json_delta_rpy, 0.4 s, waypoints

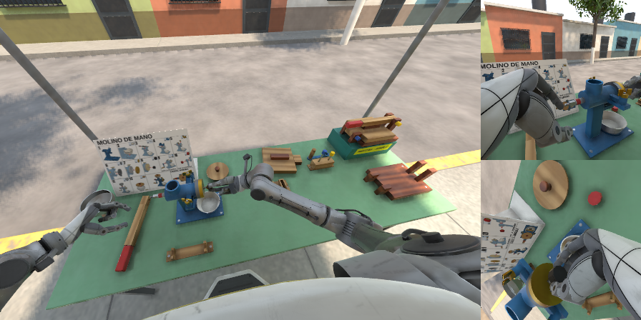R 510 34 169, 2 100 -3, 34 -4 -94, 22, tips 16 32 133, 26 71 135, 7 70 135, -11 47 60. L 422 334 211, 17 -67 -72, -93 13 -34, 20, tips 14 -25 134, 17 -76 135, 7 -47 80, -10 -43 71. Base. Head -12 49. Camera 130 -14 759, 64 -13 -75, -20 -98 0

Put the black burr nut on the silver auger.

{"right": {"position": {"x": -1.8, "y": 2.4, "z": 1.2}, "grip": 0.07, "thumb": {"thumb_x": -4.0, "thumb_y": 14.8, "thumb_z": -5.0}, "index": {"index_x": -2.3, "index_y": -9.0, "index_z": -2.0}, "middle": {"middle_x": -0.2, "middle_y": -6.4, "middle_z": -2.4}, "ring": {"ring_x": 0.0, "ring_y": -0.6, "ring_z": -0.1}}, "left": {"position": {"x": 0.0, "y": 0.2, "z": -0.1}, "rotation": {"roll": 0.1, "pitch": 0.0, "yaw": 0.0}, "thumb": {"thumb_x": 0.0, "thumb_y": -0.1, "thumb_z": 0.0}, "index": {"index_x": -0.1, "index_y": 0.3, "index_z": 0.0}, "middle": {"middle_x": 0.0, "middle_y": 0.1, "middle_z": 0.0}, "ring": {"ring_x": 0.0, "ring_y": -0.1, "ring_z": -0.3}}, "base": {"forward": 0.0, "left": -0.1, "turn_left": 0.0}, "head": {"pan": 0.1, "tilt": 0.1}}
